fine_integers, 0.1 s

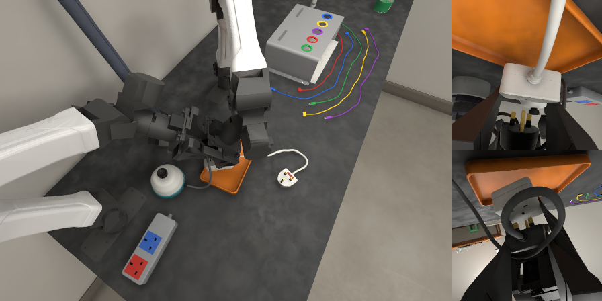R 188 -29 920, 75 42 -51, -44 89 8, 50. L 225 -7 868, -48 -40 -78, 55 -83 8, 59. Camera 394 -227 1413, -27 40 -88, 86 52 -3
18846,-2875,92031,-4370,20857,3604,4950,22538,-741,86811,26280,7563,-8824,5941

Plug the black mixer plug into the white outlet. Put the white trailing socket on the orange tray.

18897,-2826,91967,-4369,20805,3677,3950,22608,-668,86764,26295,7578,-8793,5453
